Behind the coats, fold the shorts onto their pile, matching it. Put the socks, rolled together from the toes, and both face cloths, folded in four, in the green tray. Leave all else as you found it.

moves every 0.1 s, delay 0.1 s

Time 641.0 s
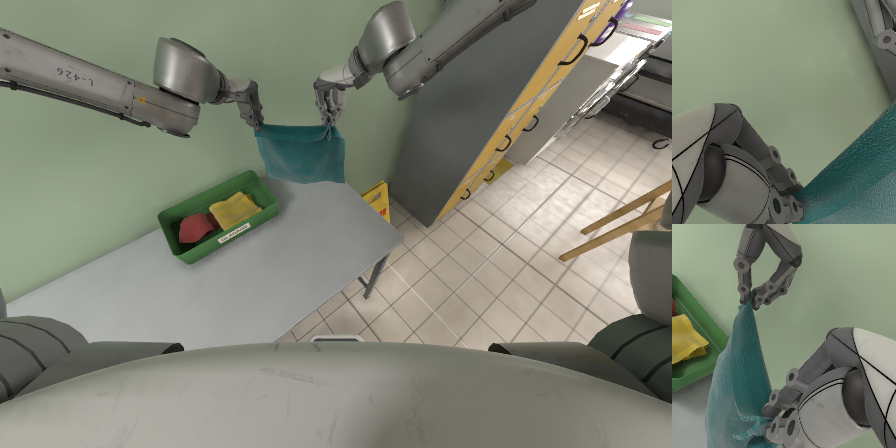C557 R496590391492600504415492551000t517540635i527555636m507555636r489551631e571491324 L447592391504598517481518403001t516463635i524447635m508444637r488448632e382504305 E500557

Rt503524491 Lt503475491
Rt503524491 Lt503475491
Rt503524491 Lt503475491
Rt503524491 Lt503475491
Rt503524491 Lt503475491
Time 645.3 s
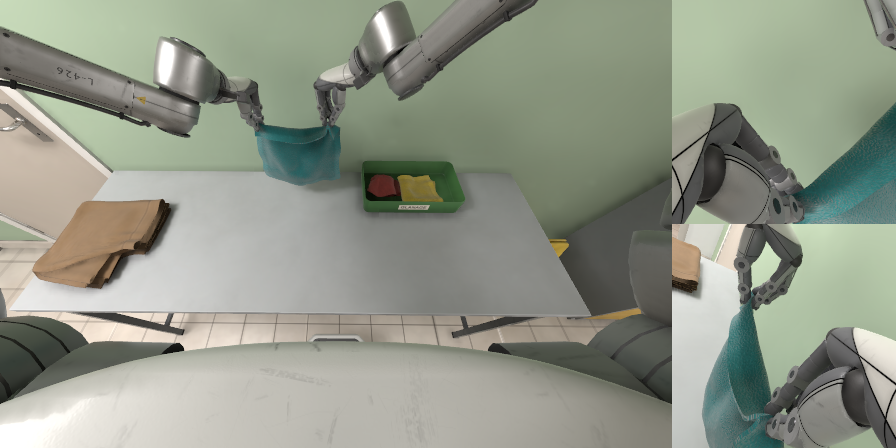C557 R496590391492600504415492551000t517544635i525558637m506549634r489551631e571491324 L447592391503598517481518403000t516463635i524447635m508445637r488448632e383504305 E500557

Rt502521491 Lt503475491
Rt502522491 Lt503475491
Rt502522491 Lt503475491
Rt502522491 Lt503475491
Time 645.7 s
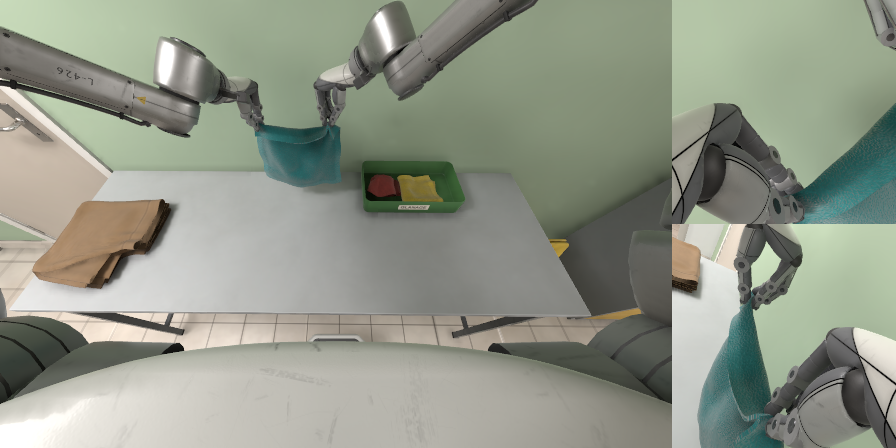C557 R496590391492600504415492551000t517543634i525558637m506549634r489551631e571491324 L447592391503598517481517403000t516463635i524447635m508445637r488448632e383504305 E500557

Rt502522491 Lt503475491
Rt502522491 Lt503475491
Rt502522491 Lt503475491
Rt502522491 Lt503475491
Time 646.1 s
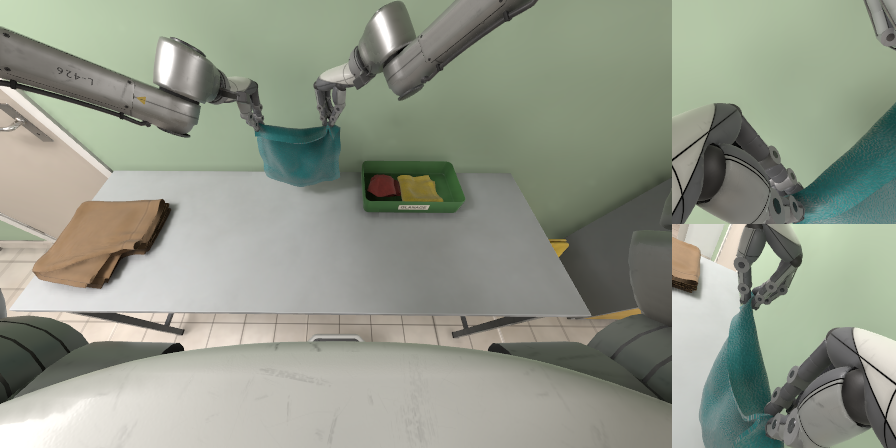C557 R496590391492600504415492551000t517543634i525558637m506549634r489551631e571491324 L447592391503598517481517403000t516463635i524447635m508445637r488448632e383504305 E500557

Rt502522491 Lt503475491
Rt502522491 Lt503475491
Rt502522491 Lt503475491
Rt502522491 Lt503475491
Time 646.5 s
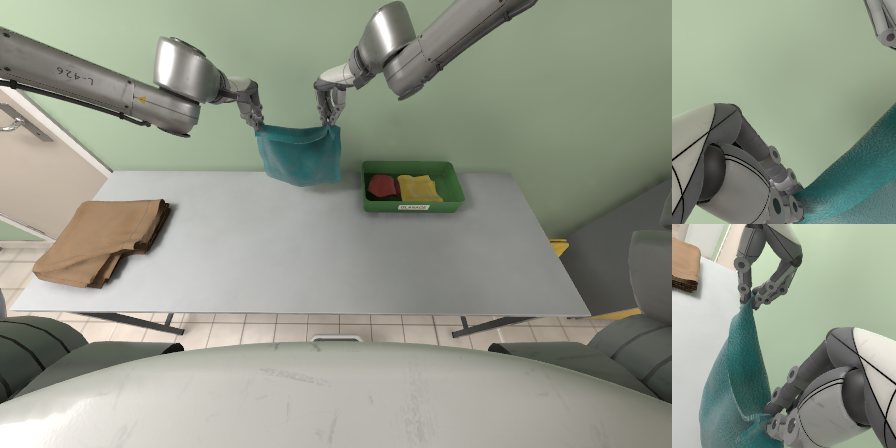C557 R496590391492600504415492551000t517543634i525558637m506549634r489551631e571491324 L447592391503598517481517403000t516463635i524447635m508445637r488448632e383504305 E500557

Rt502522491 Lt503475491
Rt502522491 Lt503475491
Rt502522491 Lt503475491
Rt502522491 Lt503475491
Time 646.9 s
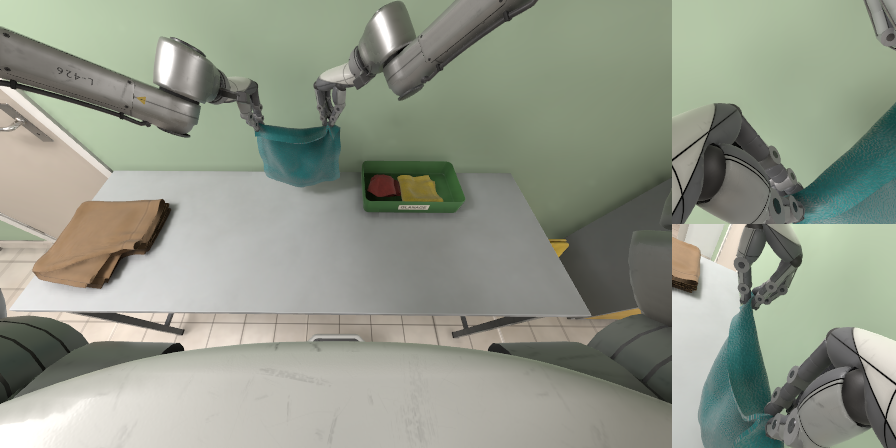C557 R496590391492600504415492551000t517543634i525558637m506549634r489551631e571491324 L447592391503598517481517403000t516463635i524447635m508445637r488448632e383504305 E500557

Rt502522491 Lt503475491
Rt502522491 Lt503475491
Rt502522491 Lt503475491
Rt502522491 Lt503475491
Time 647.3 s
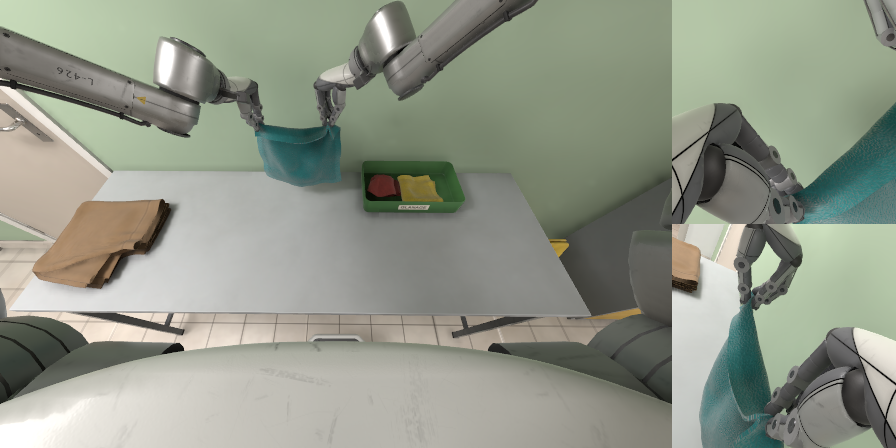C557 R496590391492600504415492551000t517543634i525558637m506549634r489551631e571491324 L447592391503598517481517403000t516463635i524447635m508445637r488448632e383504305 E500557

Rt502522491 Lt503475491
Rt502522491 Lt503475491
Rt502522491 Lt503475491
Rt502522491 Lt503475491
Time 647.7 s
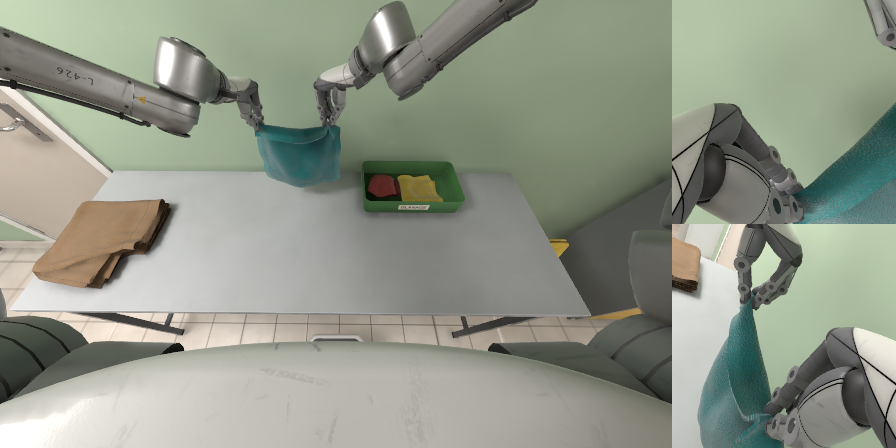C557 R496590391492600504415492551000t517543634i525558637m506549634r489551631e571491324 L447592391503598517481517403000t516463635i524447635m508445637r488448632e383504305 E500557

Rt502522491 Lt503475491
Rt502522491 Lt503475491
Rt502522491 Lt503475491
Rt502522491 Lt503475491
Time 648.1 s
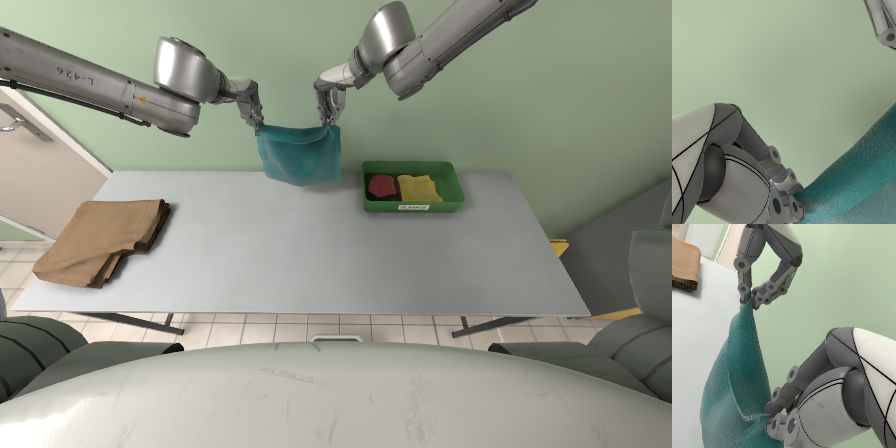C557 R496590391492600504415492551000t517543634i525558637m506549634r489551631e571491324 L447592391503598517481517403000t516463635i524447635m508445637r488448632e383504305 E500557

Rt502522491 Lt503475491
Rt502522491 Lt503475491
Rt502522491 Lt503475491
Rt502522491 Lt503475491
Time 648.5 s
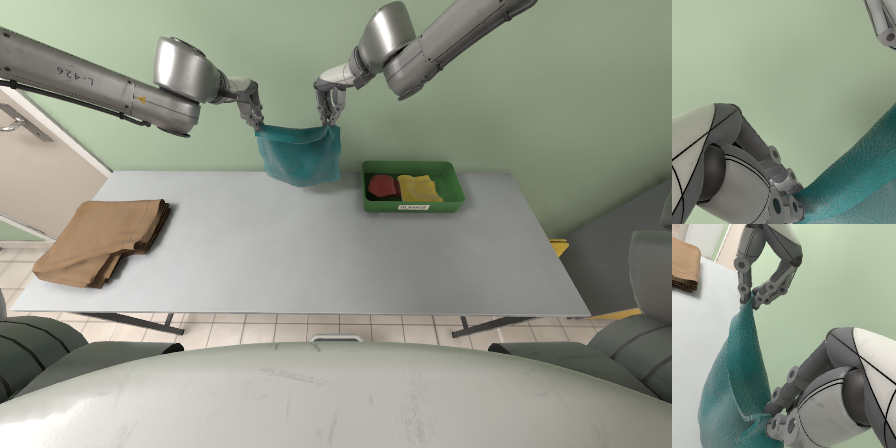C557 R496590391492600504415492551000t517543634i525558637m506549634r489551631e571491324 L447592391503598517481517403000t516463635i524447635m508445637r488448632e383504305 E500557

Rt502522491 Lt503475491
Rt502522491 Lt503475491
Rt502522491 Lt503475491
Rt502522491 Lt503475491
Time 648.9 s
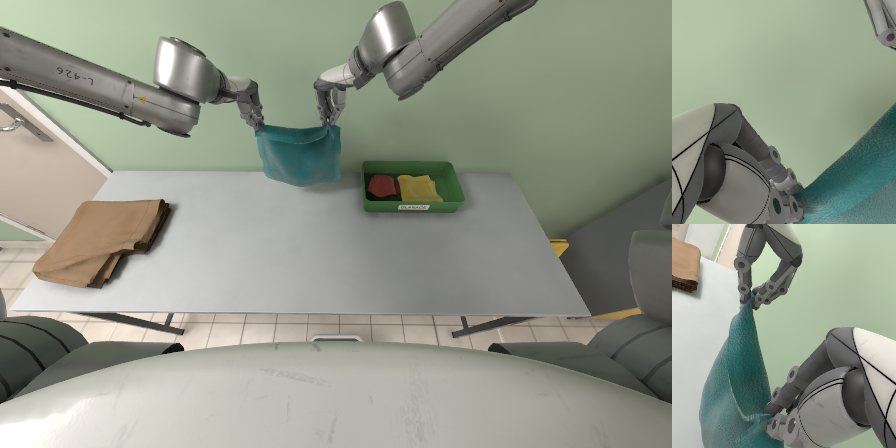C557 R496590391492600504415492551000t517543634i525558637m506549634r489551631e571491324 L447592391503598517481517403000t516463635i524447635m508445637r488448632e383504305 E500557

Rt502522491 Lt503475491
Rt502522491 Lt503475491
Rt502522491 Lt503475491
Rt502522491 Lt503475491
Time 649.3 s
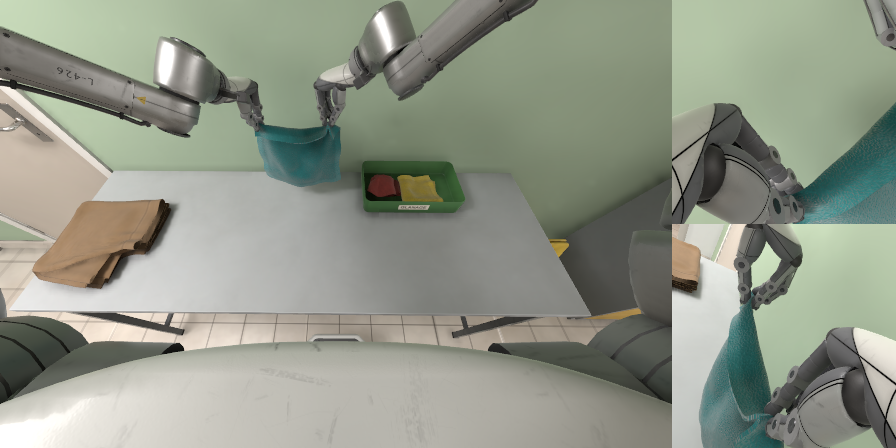C557 R496590391492600504415492551000t517543634i525558637m506549634r489551631e571491324 L447592391503598517481517403000t516463635i524447635m508445637r488448632e383504305 E500557

R501500500t502522491 L501499500t503475491
R501501504t502522491 L500501504t503475491
R501503509500500499500t502522491 L500503509t503475491e503509508
R501507514t502522491 L499505515499499500500t503475491e503514511
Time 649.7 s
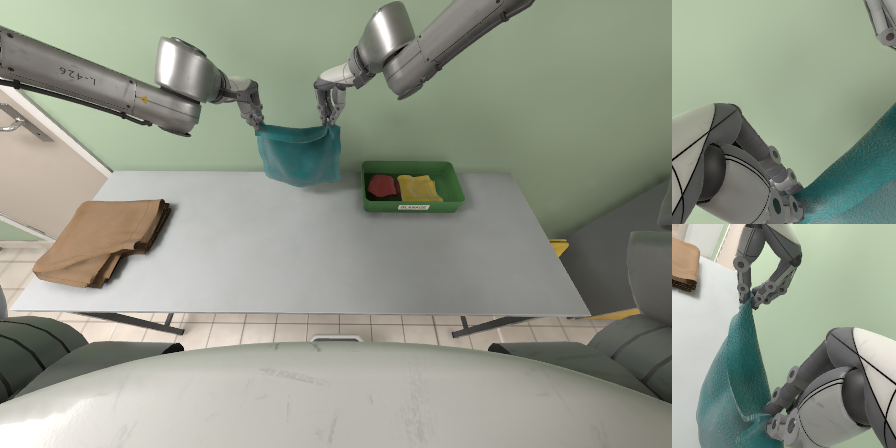C557 R496591393493600504415492551000t517543634i525558637m506549634r489551631e568492324 L447593393503598517481517403000t516463635i524447635m508445637r488448632e383505306 E500557

R500511519499500498500t502522491 L499509519t503475491e503520514
R501516522499500498500t502522491 L498514522499499500500t503475491e506521517
R501521521499500498500t502522491e483527515 L498520521499499501500t503475491
R502527516500501498500t502522491e497534517 L499524516498499501500t503475491
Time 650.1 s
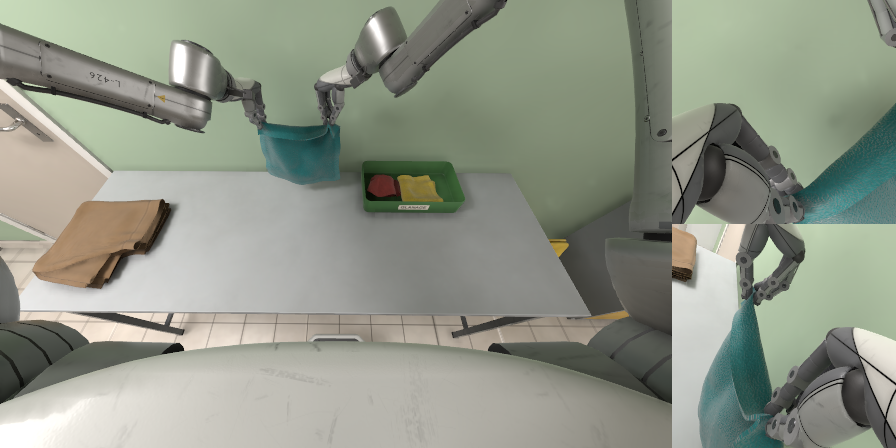C557 R496596401495600502414495551000t517543634i525558637m506549634r489551631e560495327 L446598401503599515482515403000t516463635i524447635m508445637r488448632e384510310 E500557

R503531509t502522491e501534516 L502528510497499501500t503475491
R502531504500500500500t502522491e502532514 L502530504497500501500t503475491
R501531497t502522491 L501531497498500501500t503475491
R500529488t502522491 L500529489498500500500t503475491
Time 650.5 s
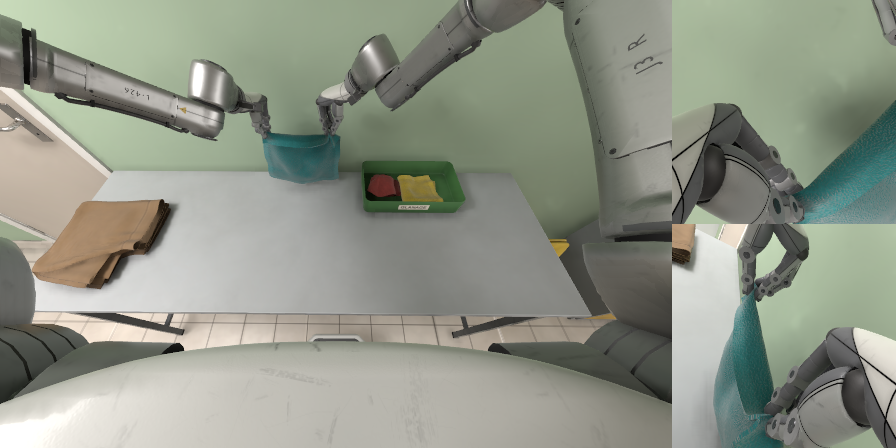C557 R496611404497600501414497551000t517543634i525558637m506549634r489551631e561510333 L446612404501599510483510402000t516463635i524447635m508445636r488448632e388519317 E500557

R500526480t502522491 L500526481t503475491
R501522475501499500500t502522491 L501522475t503475491
R502521472t502522491 L501520472t503475491
R501521472500499500500t502522491 L501520472t503475491
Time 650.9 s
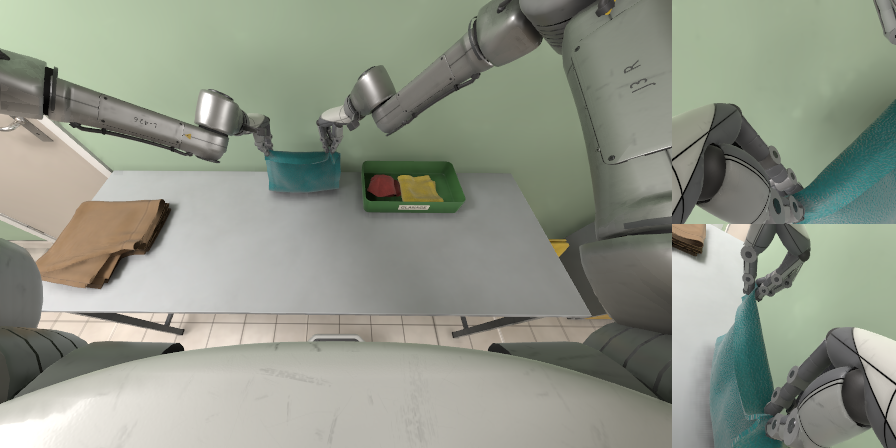C557 R496621396497600502414497551000t517543634i525558637m506549634r489551631e572518335 L446622396502600509483509402000t516463635i524447635m508445636r488448632e383527315 E500557

R501522473499498501500t502522491 L501522473t503475491e492516497
R500522473t502522491 L500523474t503475491
R501522473500499500500t502522491 L500522474t503475491
R501522473500499500500t502522491 L501522473t503475491
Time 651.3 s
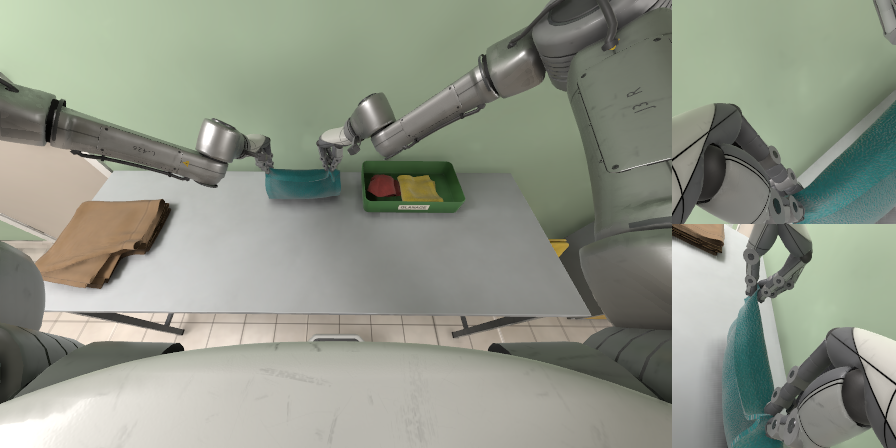C557 R496630385497600502413497549000t517543634i525558637m506549634r489551631e581529336 L446631385502600509483510402000t516463635i524447635m508445636r488448632e379535313 E500557

R501522473t502522491 L501521473t503475491
R501522473500499500500t502522491 L500522473t503475491
R501522473500498500500t502522491 L500522473501500500500t503475491
R501522473t502522491e505516500 L500522473t503475491e495519496
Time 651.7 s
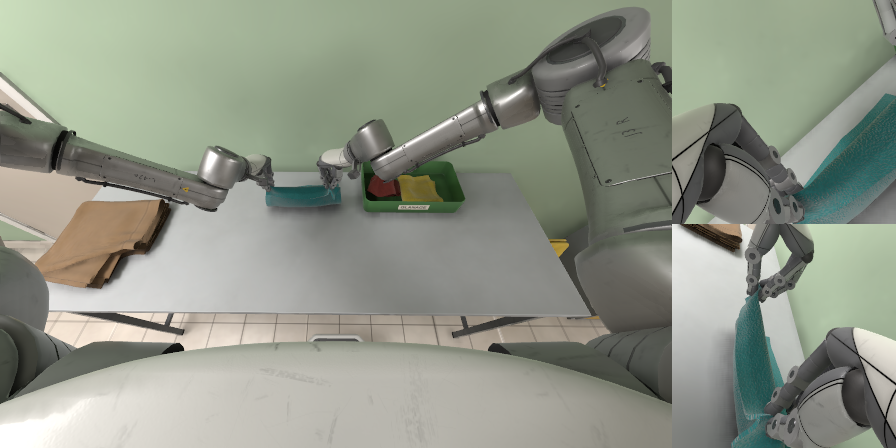C557 R496640374497600502412497548000t517543634i525558637m506549634r489551631e588540336 L446641375502599510483510402000t516463635i524447635m508445636r488448632e375543310 E500557

R500522473t502522491 L501522472t503475491
R500521472t502522491e514536495 L501521473t503475491
R501521472499499501500t502522491 L501521473501500500500t503475491
R502521472t502521492 L501520473t503475491
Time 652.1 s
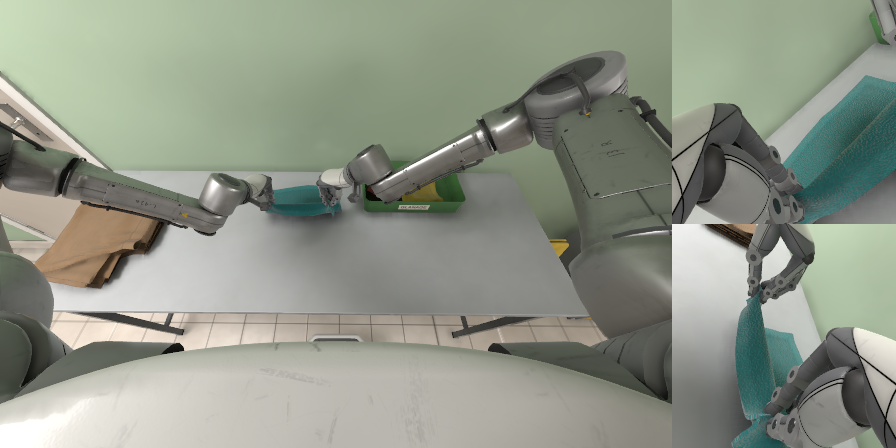C557 R496649363497600501412497547000t517543634i525558637m506549634r489551631e593552334 L446650364502599511483511402000t516463635i524447635m508445636r488448632e373551308 E500557

R500521473500498500500t502521492 L501521472501500500500t503475491
R500521473500498500500t502522492 L500521472501500499500t503475491e498522494
R500521473500497500500t502521492 L500522472502500499500t503475491e497522493
R500522472500497500500t502521492 L500521473503500499500t503475491e498524492
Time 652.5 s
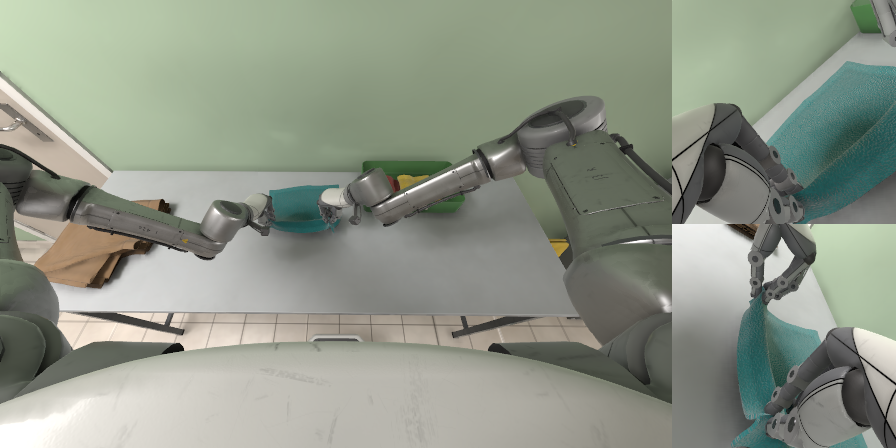C557 R496656354497600501411497545000t517544635i525558637m506549634r489551631e595561332 L446658354502599513483513402000t516463635i524447635m508445636r488448632e371558306 E500557

R501521474500497500500t502521492 L500520474503500500500t503475491e498525491
R501518478500497500500t502521492 L500518478502500500500t503475491e499522492
R501515483t502521492 L501516482t503475491e500517495
R500512488t502521492 L501512488501500500500t503475491e501511498
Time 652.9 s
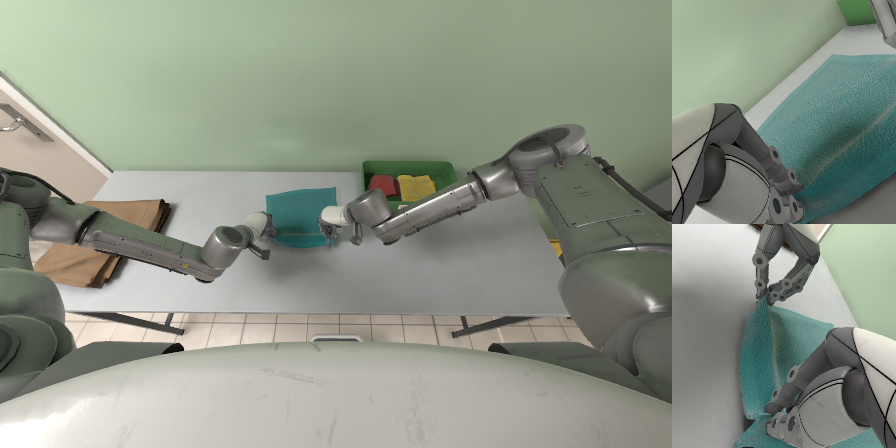C557 R496666344497600501409497541000t517544635i525558637m506549634r489551631e597573329 L446667344503599517483517403000t516463635i524447635m508445637r488448632e370569301 E500557

R501508492t502521491 L500508492t503475491e502508499
Rt502521491 L500503496t503475491e501503500
Rt502521492 Lt503475491
Rt502521492 Lt503475491
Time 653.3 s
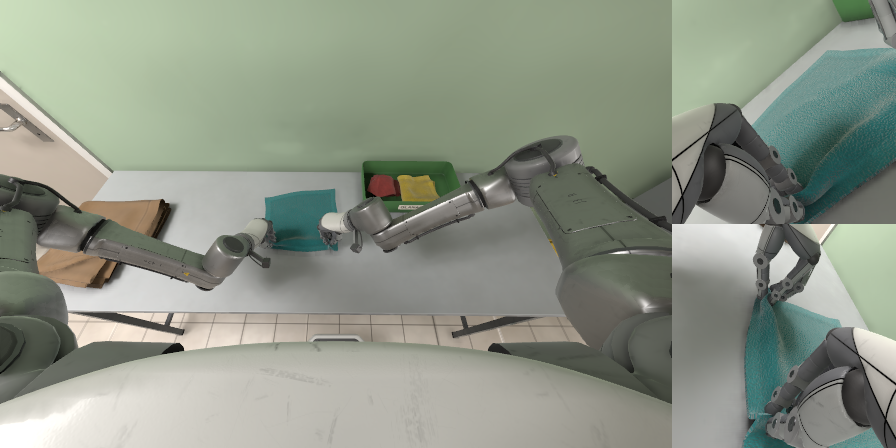C557 R496668342497600501409497541000t517544635i525558637m505549634r489551631e597575328 L446669342503598517483517403000t516463635i524447635m508445637r488448632e370571301 E500557

Rt502521492 Lt503475491
Rt502521492 Lt503475491
Rt502521492 Lt503475491
R500499500t502521492 Lt503475491
Rt502521492 L500500500t503475491
Rt502521492 Lt503475491
Rt502521492 Lt503475491
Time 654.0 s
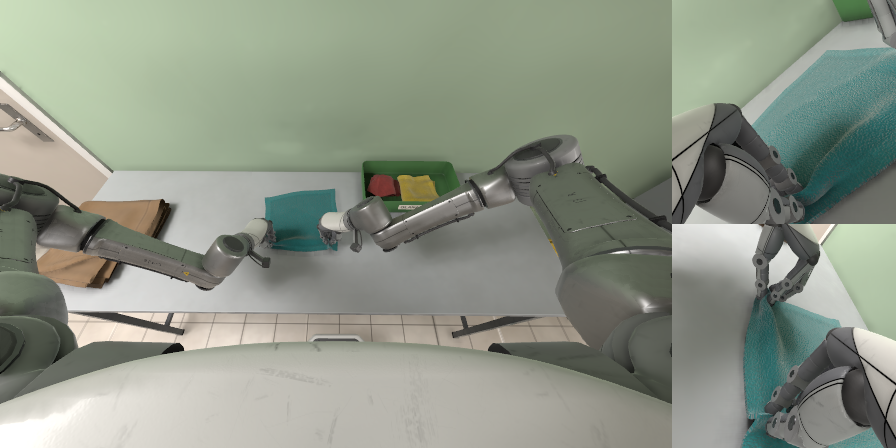C557 R496668342497600501409497541000t517544635i525559637m505549634r489551631e597575328 L445669342503598517483517403000t516463635i524447635m508445637r488448632e370571301 E500557

Rt502521492 Lt503475491
Rt502520492 Lt503475491
R501501499501500501500t501513494i498488496m500504500r500506501 L501499497t502482493i499506497m499502497r500495501
R502503500502500502500t498492499i501509501m501520502r500515501 L501500496t499501498i502488501m499488500r500485501
R502504500502500503500t496478500i500520500m501527503r500527502 L502501495500499499500t497516499i501474502m499477500r500473502
R502503500502500504500t496474500i499524498m501525501r500525500 L502501494500498499500t497521499i501472499m499479500r500473500
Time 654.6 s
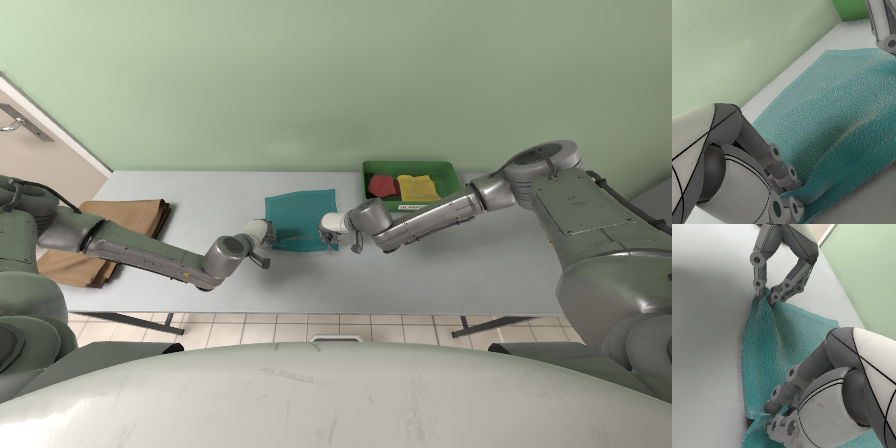C557 R496669343495600503409494541015t516536634i526567638m506567635r489568633e599578326 L446669341503598517483517403015t516466634i525436637m507433636r488432633e370572300 E500557

R503503500502500504500t497480500i498520497m500518499r500515499 L502500494500498500500i499480499m500487499r500485498
R503501500502500504500t499492499i498514496m500516498r500507498 L502499494t498510499m500492499r500494498
R503501500502500503500t500498500m500512499r500503499 L502499494500499500500t499506500i500498500m500495500
R502499501502500503500 L502499495500498500500
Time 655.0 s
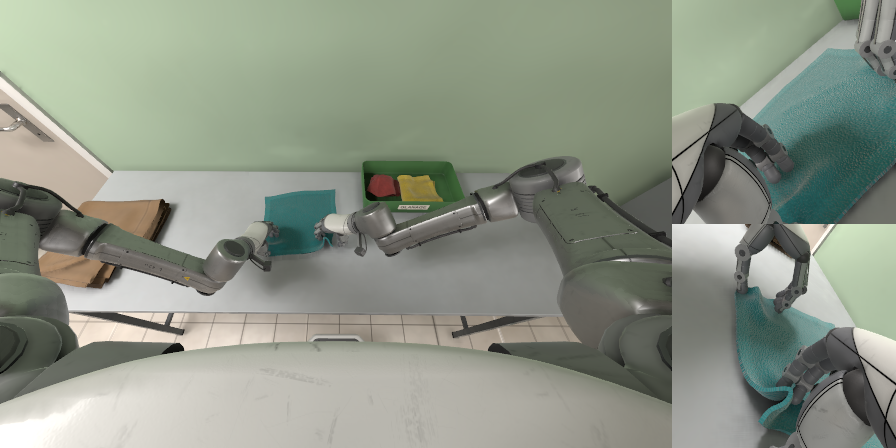C557 R496670343489599505409488540056t513518634i524590633m506588634r489584631e603583322 L446669339503599517485517403050t513483633i525416636m506417635r488416631e370573300 E500557

R502499501501500503500i499499500m501503500 L502499496500498500500
R502499500501500503500i500497501m501500501 L502499497500498500500
R502499500i500495502m501499501 L502499497
R502499500i500494502m500498502 L502500496500499500500t500500501
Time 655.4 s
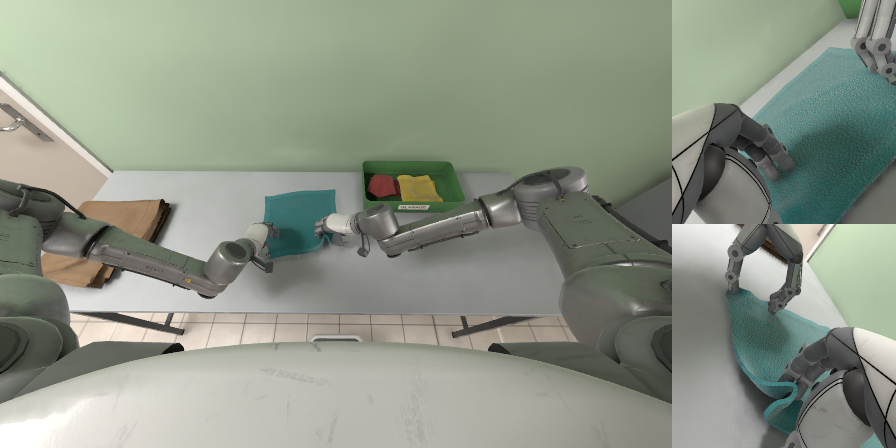C557 R497670344486599507410484540056t513517634i525590634m507589635r489584631e605586320 L447669338503599517488517402052t513485634i525416636m506417635r488416631e370574300 E500557

R502499501i500494501m500497501 L502499496500498500500t500499501
Ri500495501m500497501 L501499496t500499500
R501498501i500496500 L501499497501498500500t500499500
Rm500498500 L502499497e504501504
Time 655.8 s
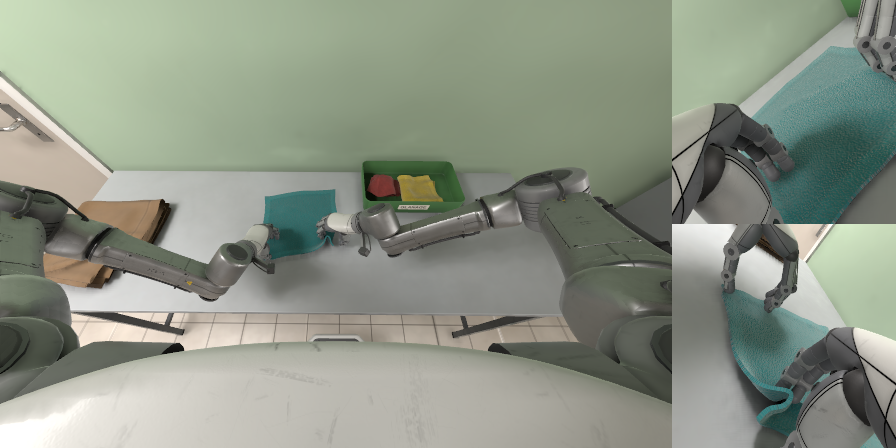C557 R497670345486599507410484540051t513517634i525583636m507585636r489584631e605586320 L447669337502599517490517402050t513483634i525416636m506417635r488416631e370576300 E500557

R502499500 L502499496500498500500e504501504
R502499500i500501500 L502499496
R502499501 L502499496500499501500
Lt500499500
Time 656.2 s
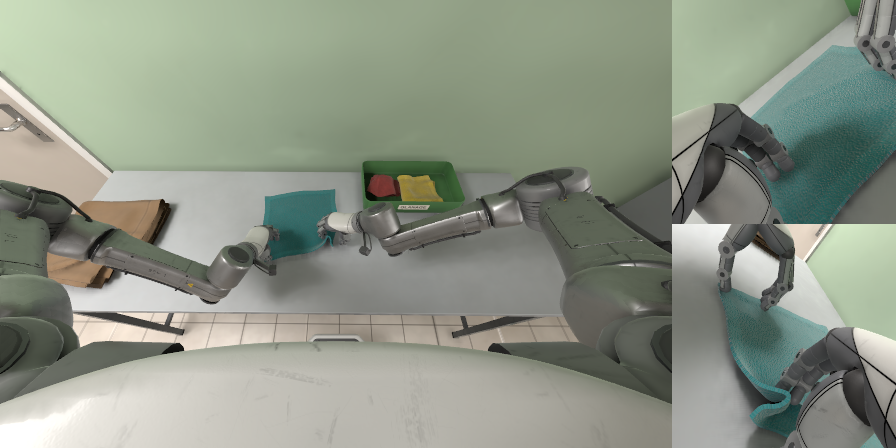C557 R498669345486599507410484540050t513518634i525583635m507584636r489584631e606585320 L448669336502599517492517402050t513483634i525416636m506417635r488416631e371576300 E500557

R501495500500502500500 L500498498500499500500
R501491500500504500500 L500496499
R501486501500507499500 L500493500499499500500
R501484502499510498500 L499491501499498500500
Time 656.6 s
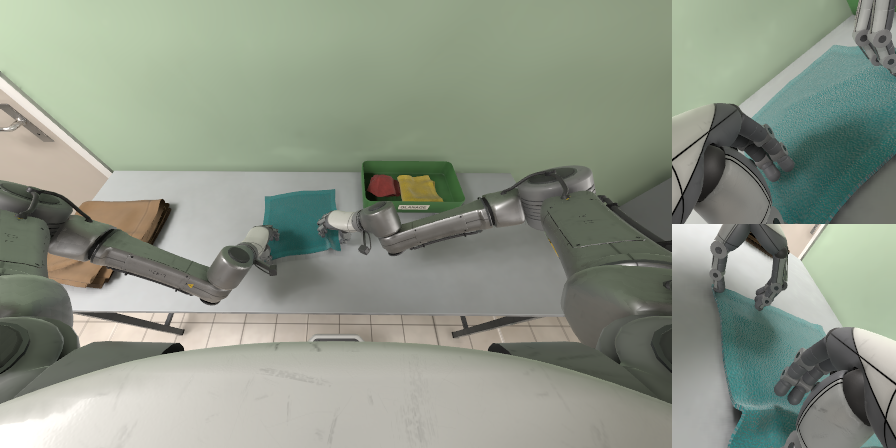C557 R498666346487599507412485545050t513518634i525583635m507584636r489584631e606584320 L448668336501599516493516402049t513482634i525416636m506417635r488416631e371576300 E500557

R502484503499514498500e497491506 L498489502498498500500
R502485504499516498500e495495505 L497488502498497500500
R502487505498517498500 L498487504497497500500
R501488506498517498500 L498487505497497501500
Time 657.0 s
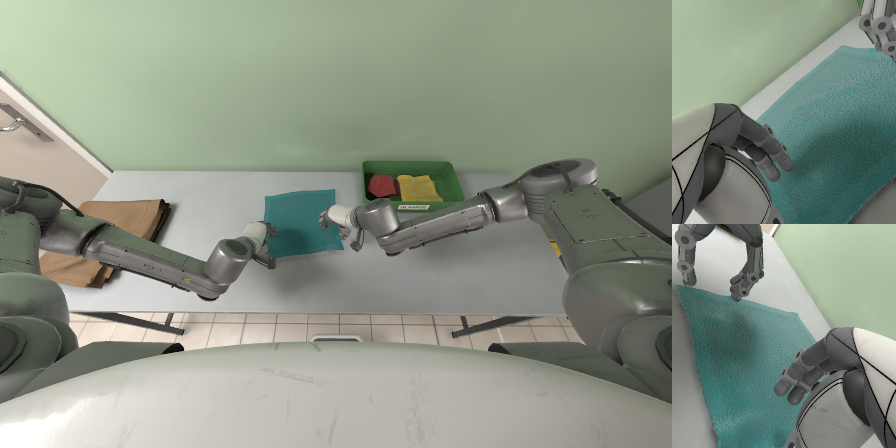C557 R499661348491599507423489563050t513518634i525583635m507584636r489584631e605582322 L447663337501599513497513401049t513482634i525416636m506417635r488416631e370572301 E500557

R501490506498518498500 L498488507497497501500
R501492507498517498500 L498489508497496500500
R501495506498515498500 L498490508497496500500
R501496506499513498500 L499491507498497500500e502489506
